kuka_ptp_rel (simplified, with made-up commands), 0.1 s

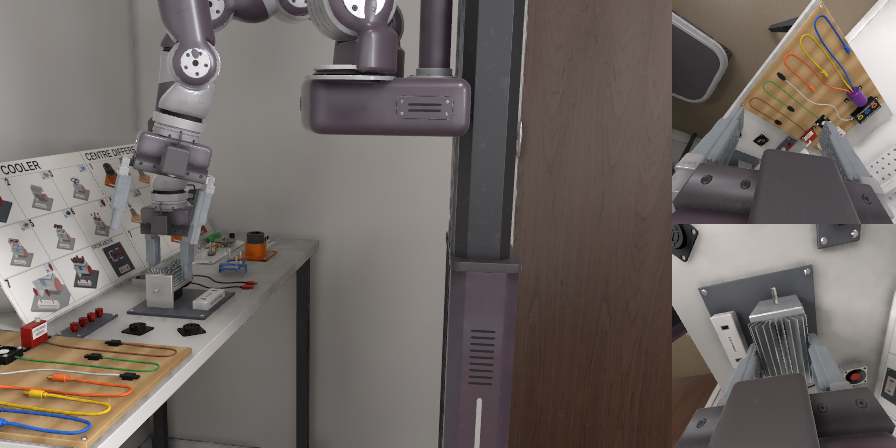R joints -22 72 16 83 1 9 -65, 423 -40 825, 1 1 -100, 100 -7 1, 55. L joints 24 23 43 122 -1 -22 94, 311 301 979, 23 10 -97, 86 45 25, 94. Torso joints 864. Base. Camera -41 1166 1159, 12 -97 -19, -99 -12 1

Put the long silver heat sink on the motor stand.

R: PTP_REL {A1 -0.03, A2 0.17, A3 0.00, A4 -0.15, A5 0.00, A6 -0.02, A7 0.03}
R: GRIP(45.4)
